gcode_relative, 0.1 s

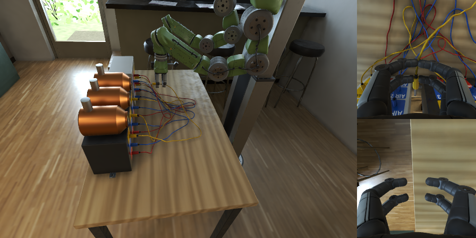R 389 -377 100, 0 0 -100, -2 100 0, 34, tips 19 -25 131, 18 25 131, -18 25 131, -18 -25 131. L 468 94 148, 2 0 -100, -2 100 0, 0, tips 17 8 131, 18 -4 131, -18 -12 129, -18 11 129. Base. Camera 515 965 672, -14 -74 -66, -99 13 6

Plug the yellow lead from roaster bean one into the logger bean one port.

M100 (base) 0.0 -0.9 0.0
